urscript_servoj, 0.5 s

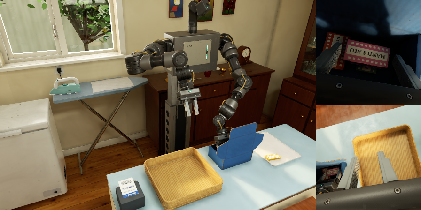R joints 92 45 -82 110 -83 -26 -28, 615 -293 1230, 56 0 -83, 0 -100 0, 34. L joints 57 -2 -102 58 -31 -53 -52, 610 -17 880, 63 0 -78, 1 -100 0, 95. Torso joints 938. Base. Camera 1467 -809 1795, -83 32 -47, 37 93 -1
servoj([1.6141, 0.7781, -1.4289, 1.9139, -1.4556, -0.4472, -0.4897]) # right
rq_move(176) # right
servoj([0.9882, -0.0394, -1.7723, 1.0182, -0.5375, -0.9232, -0.9063]) # left
rq_move(35) # left
set_torso([0.938])
set_base([0.000, 0.000, 0.0000])

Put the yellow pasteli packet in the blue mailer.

servoj([1.6145, 0.7771, -1.4291, 1.9135, -1.4562, -0.4473, -0.4890]) # right
servoj([1.0770, 0.2174, -1.7330, 1.3632, -0.6209, -0.9666, -0.8832]) # left
rq_move(28) # left
set_base([0.000, 0.000, -0.0001])
